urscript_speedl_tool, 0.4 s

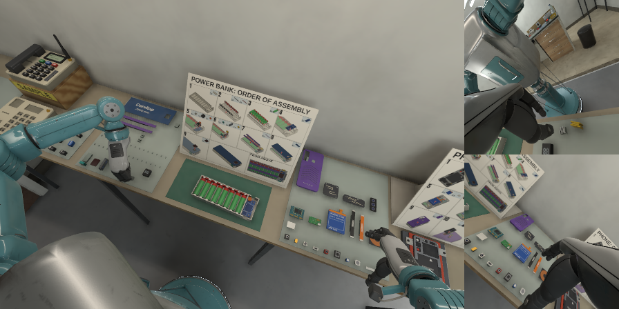R 382 613 76, 0 100 0, 33 0 94, 96, tips 15 -12 123, 21 106 124, 4 106 125. L -311 692 334, 1 100 -1, -20 1 98, 10, tips 15 -29 124, 15 -64 125, 7 -43 74. Base. Camera 1620, 4 86 52, 100 -5 0

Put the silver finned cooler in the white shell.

speedl(in_tool([0.000, 0.000, 0.000, 0.00, 0.00, 0.00]), a=5) # right
rq_move(0) # right
set_thumb([0.000, 0.000, 0.000]) # right
set_index([0.000, 0.000, 0.000]) # right
set_middle([0.000, 0.000, 0.000]) # right
speedl(in_tool([0.001, -0.011, 0.020, 0.00, 0.01, 0.88]), a=5) # left
rq_move(229) # left
set_thumb([0.000, 0.000, 0.000]) # left
set_index([0.000, 0.000, 0.000]) # left
set_middle([0.000, 0.000, 0.000]) # left
set_base([0.000, 0.000, 0.000])
